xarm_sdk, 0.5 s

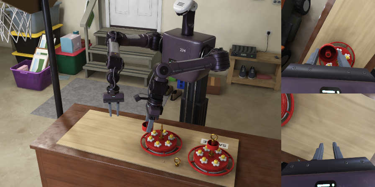R 594 -83 105, 13 16 -98, 77 -64 0, 28. L 638 198 174, 16 -13 -98, -67 -74 -1, 53. Base. Camera 1530 945 954, -66 -59 -46, -67 74 1
right.set_servo_cartesian([594.4, -82.9, 105.2, -179.8, -11.9, 50.0])
right.set_gripper_position(213)
left.set_servo_cartesian([637.9, 197.8, 174.0, -179.5, -12.1, -42.4])
left.set_gripper_position(410)
base.move(0.0, 0.0, 0.0)

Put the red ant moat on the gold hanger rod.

right.set_servo_cartesian([593.9, -81.9, 105.5, -179.9, -11.8, 50.0])
left.set_servo_cartesian([543.5, 205.4, 172.2, -179.9, -11.9, -42.4])
left.set_gripper_position(333)
